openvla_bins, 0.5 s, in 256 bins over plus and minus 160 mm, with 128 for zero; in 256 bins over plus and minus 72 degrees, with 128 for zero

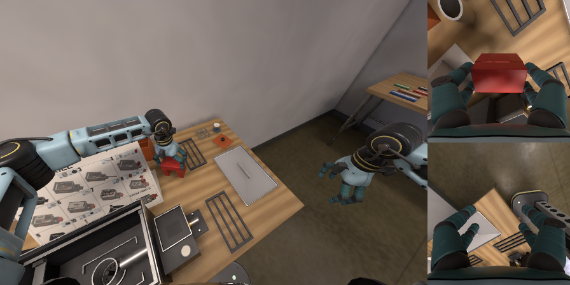R 389 146 479, 0 68 73, -12 73 -68, 74, tips 19 -45 131, 19 45 131, -19 45 131, -19 -45 131. L -177 84 628, 0 67 74, 99 12 -11, 82, tips 19 49 131, 19 -49 131, -19 -49 131, -19 50 131. Base. Head 0 47. Camera 669, 0 -68 -73

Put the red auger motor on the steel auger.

128 128 128 128 128 128 170 128 128 128 128 128 128 128 128 128 128 128 128 177 165 43 128 161 163 153 128 128 128 128 128 128 128 128 128 128 128 128 128 128 128 128 128
